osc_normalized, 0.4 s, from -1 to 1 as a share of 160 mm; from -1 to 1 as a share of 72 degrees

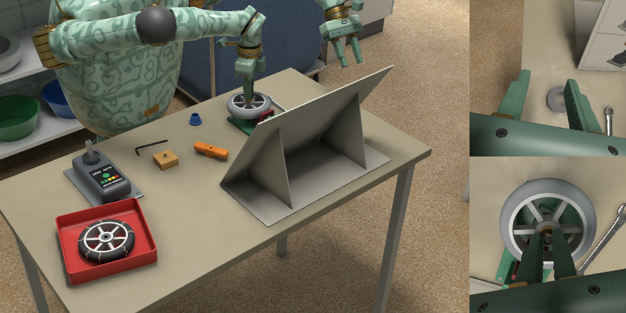R 432 127 914, -1 0 -100, -40 92 0, 12. L 611 365 976, 60 -24 -77, -38 -92 0, 41. Camera 1387 -1024 1799, -53 60 -60, 76 65 -1

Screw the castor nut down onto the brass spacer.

[-0.001, 0.002, -0.002, -0.010, -0.001, -0.661, 1.00, 0.000, -0.001, 0.000, 0.000, 0.000, 0.000, 0.26]
